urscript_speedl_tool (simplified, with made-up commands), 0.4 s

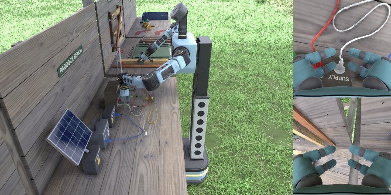R -102 832 2186, -59 71 38, -37 18 -91, 25, tips 19 -20 109, 19 21 109, -19 21 109, -19 -21 110. L -197 927 1559, -3 100 1, 14 1 -99, 25, tips 19 20 109, 19 -20 109, -19 -21 109, -19 21 109. Base. Camera 977, -2 49 87, 100 4 0

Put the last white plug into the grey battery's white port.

right: speedl(in_tool([0.000, 0.000, -0.001, 0.00, 0.00, 0.00]), a=5)
right: rq_move(198)
right: set_thumb([0.000, 0.000, 0.000])
right: set_index([0.000, 0.000, 0.000])
right: set_middle([0.000, 0.000, 0.000])
right: set_ring([0.000, 0.000, 0.000])
left: speedl(in_tool([0.071, 0.098, -0.078, 0.28, -0.89, -0.49]), a=5)
left: rq_move(199)
left: set_thumb([0.000, 0.000, 0.000])
left: set_index([0.000, 0.000, 0.000])
left: set_middle([0.000, 0.000, 0.000])
left: set_ring([0.000, 0.000, 0.000])
set_base([0.000, 0.000, 0.000])
